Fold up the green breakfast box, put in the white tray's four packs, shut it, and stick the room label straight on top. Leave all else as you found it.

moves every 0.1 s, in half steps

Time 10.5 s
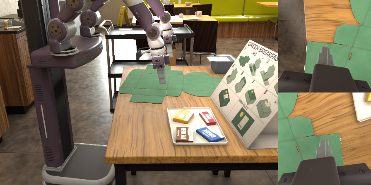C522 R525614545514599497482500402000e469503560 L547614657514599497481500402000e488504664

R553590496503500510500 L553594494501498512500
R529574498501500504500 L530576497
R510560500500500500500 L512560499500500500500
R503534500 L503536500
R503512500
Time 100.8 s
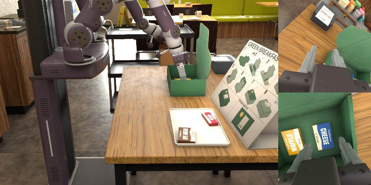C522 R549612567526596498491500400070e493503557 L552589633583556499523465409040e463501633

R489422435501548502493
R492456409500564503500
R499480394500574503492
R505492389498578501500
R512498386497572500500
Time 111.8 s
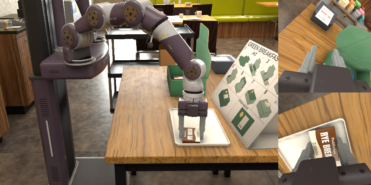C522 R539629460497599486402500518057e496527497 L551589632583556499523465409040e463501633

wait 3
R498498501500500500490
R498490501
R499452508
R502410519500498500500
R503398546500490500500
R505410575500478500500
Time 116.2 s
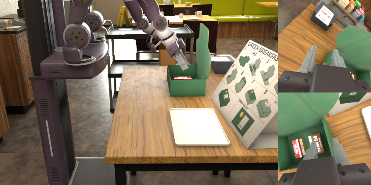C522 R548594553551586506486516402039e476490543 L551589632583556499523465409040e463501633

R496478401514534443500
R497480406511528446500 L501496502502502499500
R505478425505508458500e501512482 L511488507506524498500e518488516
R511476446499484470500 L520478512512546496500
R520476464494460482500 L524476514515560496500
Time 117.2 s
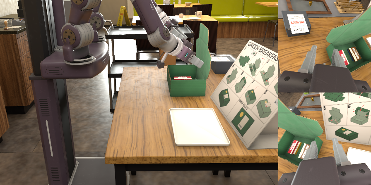C522 R556581526567556548547517414039e478493518 L561580638562557446445484418040e478498650

R520476480483430495500 L519478518516568495500
R522478483483430495500 L521480514515566496500
R528482493482432496500 L527484502515566496500
R534486504483432498500 L534486491516566495500
R540488515485432497500 L539488485515566493500
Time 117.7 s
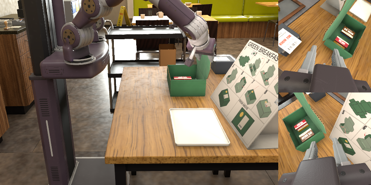C522 R564576523529564571590505458039e490504509 L569575639524565428407496464040e494508658

R542492518483432495500 L541492481513564495500
R536506530486442495500 L535508470512556496500
R529522543489454496500 L525524457509544495500
R516520536495472497500 L513520465505526496500
R502508519500490497500
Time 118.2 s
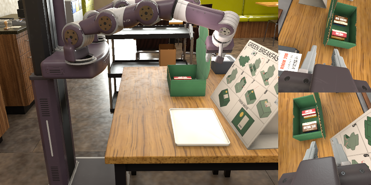C522 R572579530501572570600501497039e506528512 L576579633498572430400499502040e510533655

hold
L495496497
R498498501
hold
hold
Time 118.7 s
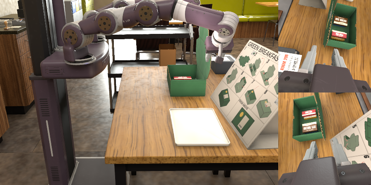C522 R572579530502571571600500497039e506528512 L576579632498571430400500502040e511534655

L495498497
hold
hold
hold
R499526528 L496528472
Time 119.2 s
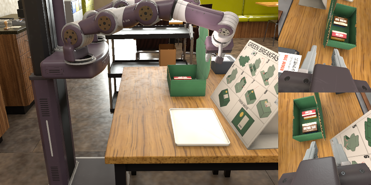C522 R572580531502571571600500497039e506528512 L576579631498571430400500502040e511533655

R499552554 L495554445
R499554557 L496556442
R498542542500500500460 L497540457500500500460
R497522525 L496522475
hold
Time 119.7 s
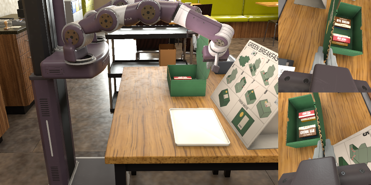C522 R572591542502571571600500497006e508528518 L575590620498571429400499503007e511533649

hold
hold
hold
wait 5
R494498502500516500500e503508500 L493498498499486498500e493444501
R485498504500538500500 L485496497499462498500
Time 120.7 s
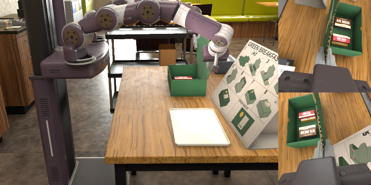C522 R572591542504570571600501494006e507528518 L576590620500571429400500499006e511528649

R475496507500554497500e452388510 L471496495500446500500e475426497
R471496508499560498500e479420506 L468496492501440502500e445406485
R472498509498566501500e449402525 L473498488503438500500e472440487
R473496514498566501500e471442518 L472498487503438500500e451422470
R475498517498560501500e454442539 L473500485503440500500
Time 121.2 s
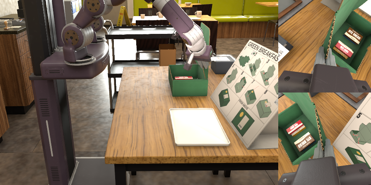C522 R567591544540570559582500443006e493504522 L570590619537570439415500448006e497504645

R478498517498558501500e458454541 L476498483501442502500
R479498519500556500500 L481500482500444500500
R482500519500556497500 L481500482499444498500
R482500519500554497500e476490531 L481500482500446497500e466482453
R483500521500552497500 L482500481500448497500
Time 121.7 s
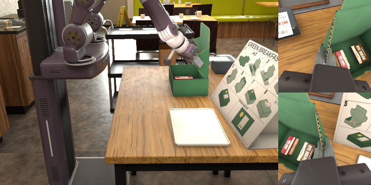C522 R562591548566569531543499410006e482495534 L565590615564569466453501412006e486495634

R485500520500550497500 L485502481499452496500
R486500518502542496500 L488502481498458494500
R489500519503536495500 L488502484498464494500
R490502520504536492500 L488502481497464492500
R490504520505540486500 L490506480496460488500
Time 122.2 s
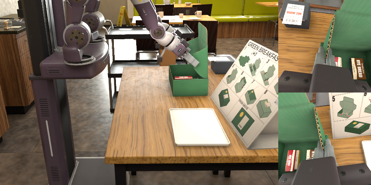C522 R560591552575566507509500400006e476497544 L563591611575566490486501401006e479497624

R486508518504542482500 L486510483495458481500
R484512515504536476500 L483512488496464475500
R482514509502526470500 L481514492495474471500
R481516505501516466500 L481516495496486465500
R478520502499506463500 L479520499499494463500
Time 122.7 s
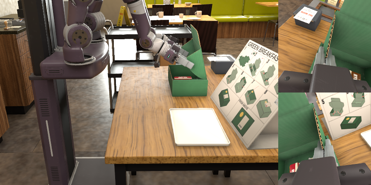C522 R556595556587547483478506403006e479505555 L559594607588546512516494402006e481505613

R480524500498498461500 L478524502503502462500
R483526498495492461500 L482526504503508462500
R483526495493490462500 L485526504506510462500
R485528494490488465500 L487528505508512465500
R487528493489488473500 L485528507509514473500
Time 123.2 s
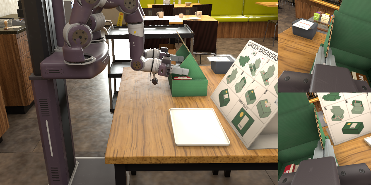C522 R552601555598517488486508401006e485526558 L555600608598517507509493401006e487525609

R489524493486488483500 L488524507511514481500
R492512493488488491500 L492514506511512491500
R496504495492490499518 L495504507509508498500
L495500504504504502500
hold
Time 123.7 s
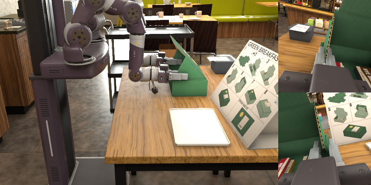C522 R551605554600505497497500400024e488533554 L553604609600505498498500400006e490533613

hold
R476496499
R431492496498498501500
R410480479494488505500e450474468
R429466449486474511500
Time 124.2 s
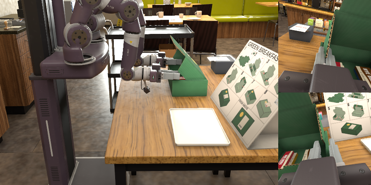C522 R539603552600508500500498400024e483530553 L553604610600505497497500400006e490533613

R459450428480462516503 L499500498
R481434431476450521500
R494416454470442523512
R505400483465438527500
R512392506464434528510
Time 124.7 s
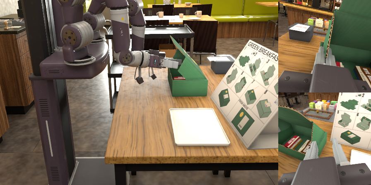C522 R534585540587531539546482413037e467500524 L553604609600505498498500400006e490533613

R514390512462434530500
R519404521462438530500
R527428547465444527500
R533456581471448525500
R537476606474450523500
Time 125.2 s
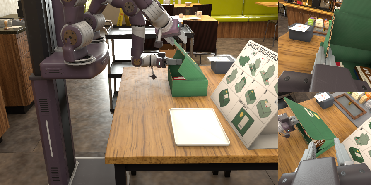C522 R540564551546564561588479457047e462483530 L553604609600506498498500400006e490533613

R539488617476452521503
R538492620478454520500
R533502619481462518500
R523520620487474510500
R511526598494486505500
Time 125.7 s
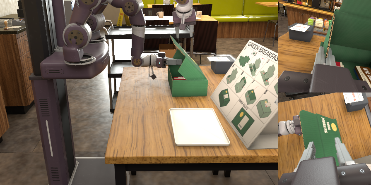C522 R550565581510581557599491495050e481489542 L553604609600506498498500400006e490533613

R504516553
hold
hold
hold
R496522498502498499500
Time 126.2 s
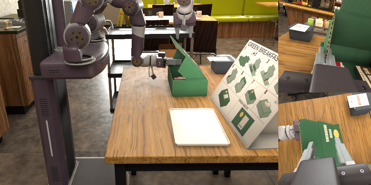C522 R550567588509582557600492497050e483491545 L553604609600506498498500400006e490533613

R492548496502496499500
R480558498500498500500
R472558499
R482564499499500498500
R500568500499500493500
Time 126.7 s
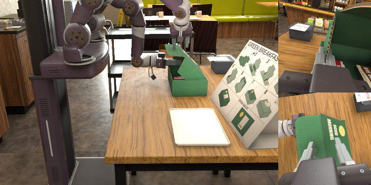C522 R546581587508581558600491498051e485495545 L553605609600505497497500400006e490533613

R517558502499500473500
R524546501498500458495
R517524499497500467500
hold
hold
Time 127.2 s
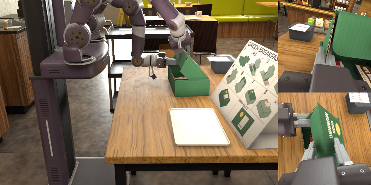C522 R550590587524578557596471499046e485497546 L553604609600506498498500400006e490533613

R502500499500502497490
R497502500500502497492
R490504500
R493502501500500503500
R497500500499500506500
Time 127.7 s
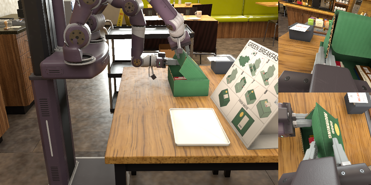C522 R550590587526578557595470498040e485497546 L553604609600505498498500400006e490533613

R500498500499500506497
R500498500499500506500 L498498501500500500514
hold
hold
hold
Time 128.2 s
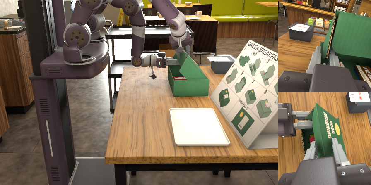C522 R550589587523579557596473499038e486497546 L553604610600506498498500400020e490533613

L494498499500502500500
L476498499500508500500
L454498500500516500500
L441500503500526500500
L437498501500532497500
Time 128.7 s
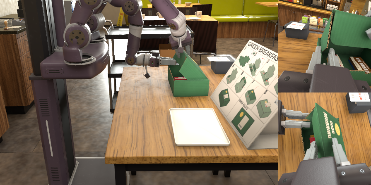C522 R550589587523579557596473499038e486497546 L543604610598506484484500401020e489532617

L441498503499536498500
L452498510499534498500
L466496534499522498500
L482492555
L491492543
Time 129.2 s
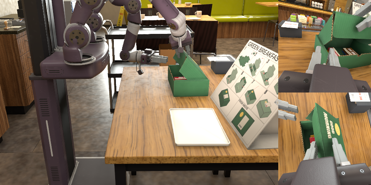C522 R550589587523579557596473499038e486497546 L535603618594505466466500406020e489533637

hold
hold
hold
R493510501500496487497 L509484531532504502500
R486522501500494474497 L520472561564508503500
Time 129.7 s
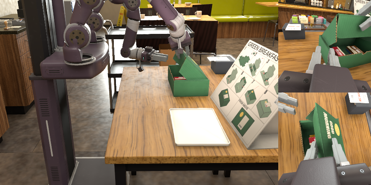C522 R550591587527577558594467500036e485497546 L536601623593511465464514408020e488529643

R481530502499496470500 L528468572576510504500
R480530500499500470500 L541474565578510505505
R483530498501500472500 L556484552576510506500
R485530497499500473500 L567490544576508506505
R488530497499500476500 L574492539578508505500
